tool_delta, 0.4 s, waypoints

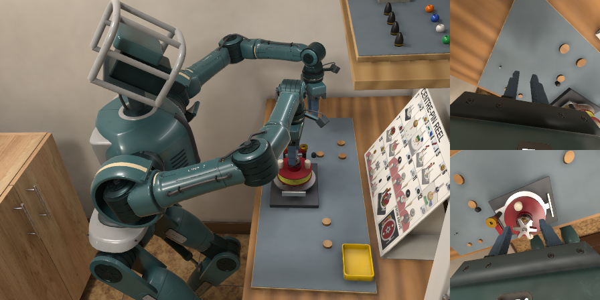R 108 837 1053, 0 100 1, -27 1 -96, 58. L 201 872 1319, -1 100 -1, 21 -1 -98, 24. Base. Camera 976, -7 60 79, 99 11 0

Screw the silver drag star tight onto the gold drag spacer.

R500500501499499416482 L500500500 B500500500
